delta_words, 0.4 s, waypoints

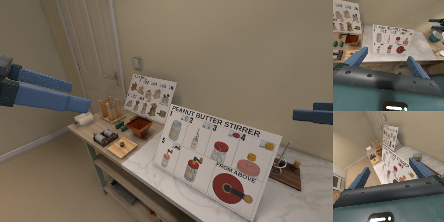R 302 137 250, -51 34 79, 86 12 50, 110. L -164 88 220, 64 52 57, 67 -2 -74, 110. Base. Head 8 29. Camera 547, 0 48 88, 100 0 0

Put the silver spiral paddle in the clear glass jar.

R up 1 L left 1 B512451571
